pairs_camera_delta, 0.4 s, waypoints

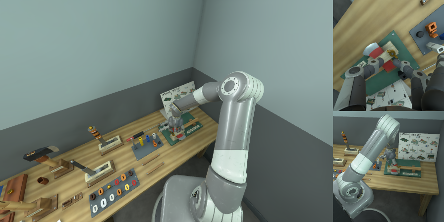R 71 163 926, 0 68 73, -99 -12 11, 23, tips 0 -25 176, 30 124 157, 0 22 178, -30 123 159. Base. Camera 916, 0 -68 -73

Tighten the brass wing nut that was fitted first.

position x=-16 y=+8 z=-7 rotation rx=+0.0 ry=-14.7 rz=-15.9 grip=-1 thumb thumb_x=+0 thumb_y=+0 thumb_z=+0 index index_x=+0 index_y=+1 index_z=+0 middle middle_x=+0 middle_y=-1 middle_z=+0 ring ring_x=+0 ring_y=+2 ring_z=-2 | base forward=+0 left=+0 turn_left=+0.0
